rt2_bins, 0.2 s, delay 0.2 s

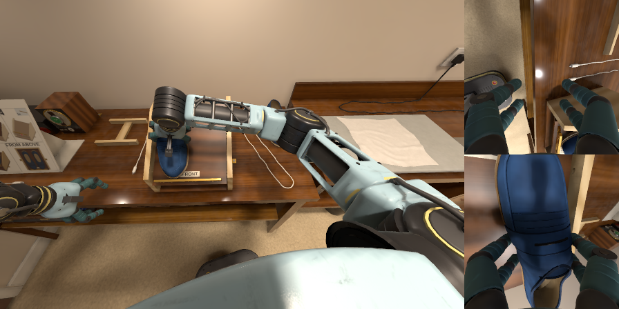R 546 75 201, 52 22 -83, 10 94 31, 81, tips 19 -50 132, 19 47 131, -19 49 132, -19 -44 131. L 414 329 129, 35 -11 -93, 90 -24 37, 60, tips 18 38 131, 19 -38 131, -19 -38 131, -19 38 131. Base. Camera 126 -19 590, 58 -18 -80, -29 -96 0

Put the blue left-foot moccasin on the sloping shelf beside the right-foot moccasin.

0 127 128 125 128 129 128 104 128 104 132 129 162 144 129 163 142 129 94 144 128 128 128 128 128 128 120 128 128 128 128 128 128 128 128 128 128 128 128 128 128 128
